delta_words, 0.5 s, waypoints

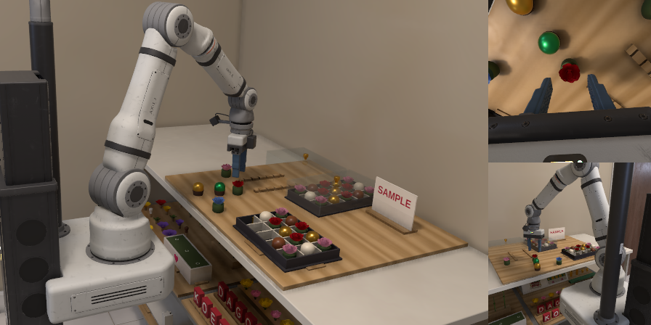R 18 535 1548, 1 100 0, 30 0 95, 50. Base. Camera 1404, 2 31 95, 100 -6 0

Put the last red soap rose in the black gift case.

R down 38 near 1 tipaway 0 B500500500
